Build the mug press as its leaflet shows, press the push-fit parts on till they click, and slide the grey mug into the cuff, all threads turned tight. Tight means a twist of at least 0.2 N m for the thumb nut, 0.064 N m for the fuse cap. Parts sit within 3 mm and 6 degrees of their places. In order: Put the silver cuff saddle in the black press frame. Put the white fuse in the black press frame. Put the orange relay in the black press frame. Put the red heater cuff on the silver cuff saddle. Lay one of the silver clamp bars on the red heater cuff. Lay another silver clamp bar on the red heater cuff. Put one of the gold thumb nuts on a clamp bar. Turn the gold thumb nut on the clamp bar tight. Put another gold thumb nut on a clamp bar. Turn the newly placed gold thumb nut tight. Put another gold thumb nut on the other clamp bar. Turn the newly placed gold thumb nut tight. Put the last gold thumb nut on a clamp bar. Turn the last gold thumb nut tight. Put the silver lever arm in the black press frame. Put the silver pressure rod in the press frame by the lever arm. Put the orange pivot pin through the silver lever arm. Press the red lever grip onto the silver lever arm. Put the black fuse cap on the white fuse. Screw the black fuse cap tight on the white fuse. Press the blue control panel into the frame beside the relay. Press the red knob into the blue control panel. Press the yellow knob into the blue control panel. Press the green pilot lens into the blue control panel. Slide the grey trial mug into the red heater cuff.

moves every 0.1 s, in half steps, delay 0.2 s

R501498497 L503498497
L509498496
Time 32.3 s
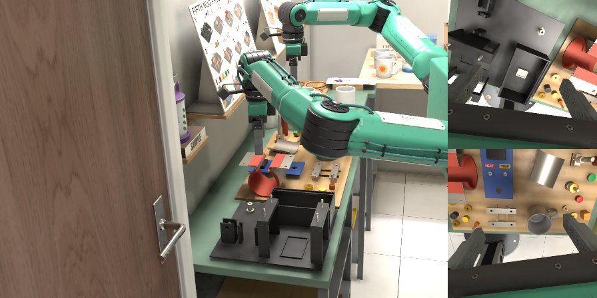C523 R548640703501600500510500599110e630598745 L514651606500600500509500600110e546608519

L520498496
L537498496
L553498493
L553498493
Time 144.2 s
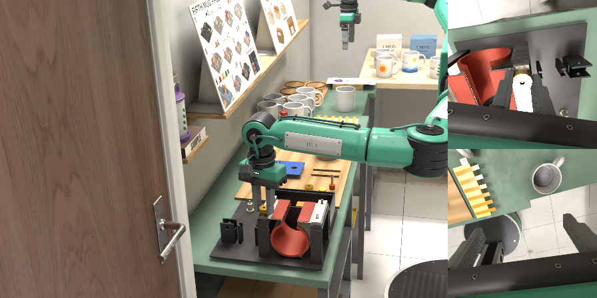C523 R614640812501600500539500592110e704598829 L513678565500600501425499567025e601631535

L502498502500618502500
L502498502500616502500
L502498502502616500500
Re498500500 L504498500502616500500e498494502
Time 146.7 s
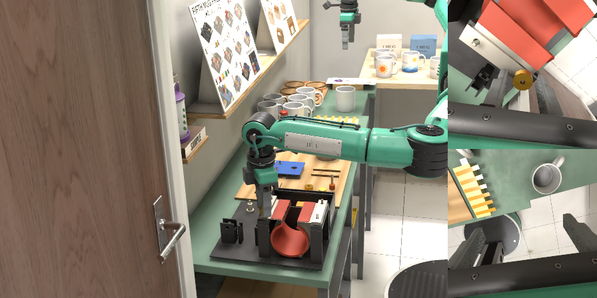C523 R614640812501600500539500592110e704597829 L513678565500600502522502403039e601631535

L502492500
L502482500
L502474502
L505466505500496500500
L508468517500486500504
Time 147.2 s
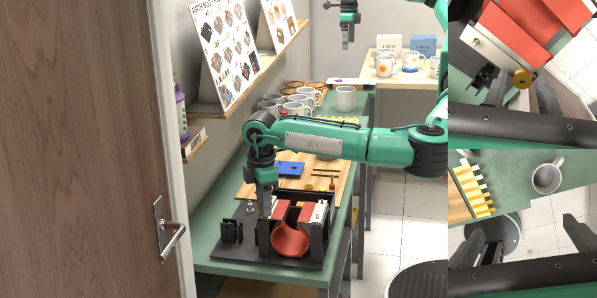C523 R614640812501600500539500592110e704597829 L513677565500600502523502403039e601631535

L514480533500470500500
L520492550498456500500
L526496561498444500500
L529496569500438500500
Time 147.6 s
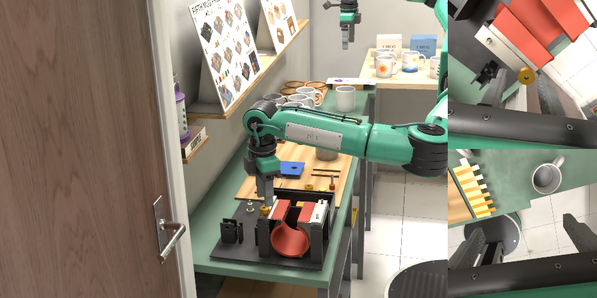C523 R614640812501600500539500592110e704597829 L514672568499600502533502405043e601630535

Re496500499 L531498571500434500500e491492507
L531498571500434500500
L529496571500434500500
L529498571500434500500
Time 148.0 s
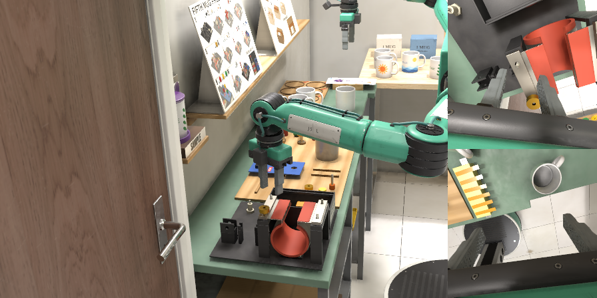C523 R614640812501600500539500592110e704597829 L519672582499600501569501428043e600630535

L529498569502434500500
L531498569502434500500
L531498569500436500500
L531498571500436500500
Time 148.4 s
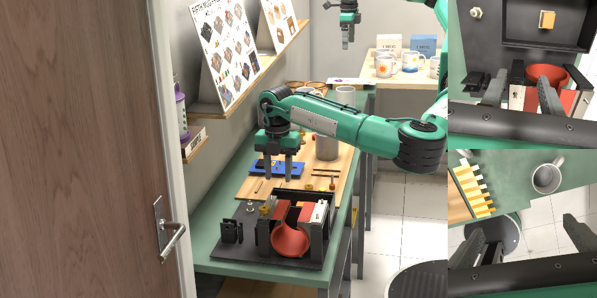C523 R614640812501600500539500592110e704597829 L525672596499600500594501467043e597629537

L529498571500434500500
L529498569502434500500e469492526
Re496506502 L529498569502434500500e469488526
L528506567502436500500
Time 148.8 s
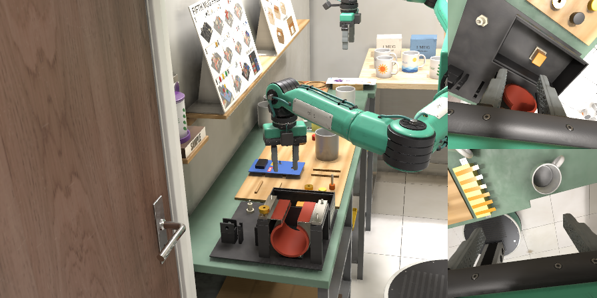C523 R614640812501600500539500592110e704597829 L531672611499600500599501513043e592629541

L528524563500440500500
L525548557500446500500
L522578550500454500500
L521598544502460500500
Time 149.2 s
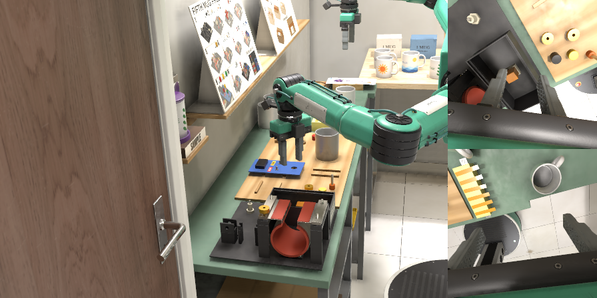C523 R614640813501600500539500592110e704598829 L537674625499600500583501556043e586628546

L519604538502464500500e477524523
L516590532502470500500e480520521
L511562523500478500500
L508534513500488500500
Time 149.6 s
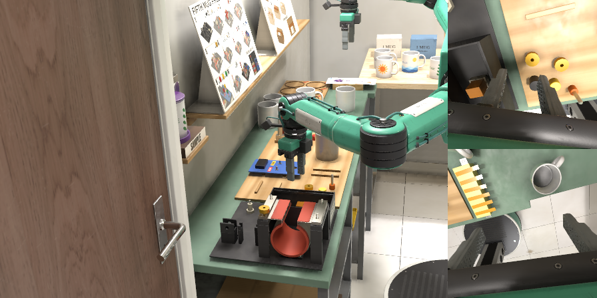C523 R614640812501600500539500592110e704598829 L541693635499600500562501578043e581632551

L504514503
hold
L502498500
hold
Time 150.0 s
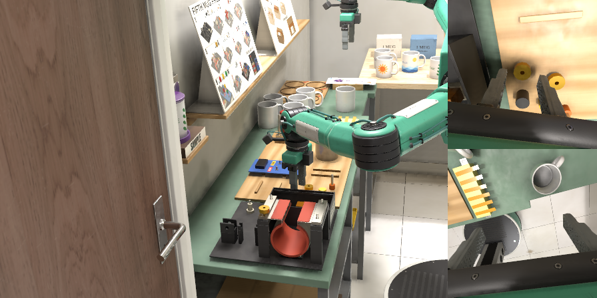C523 R614640812501600500539500592110e704598829 L542702638500600499554501584043e579635553

L502500500
L502502500
L502508500
L502516500500498502500
L502522498
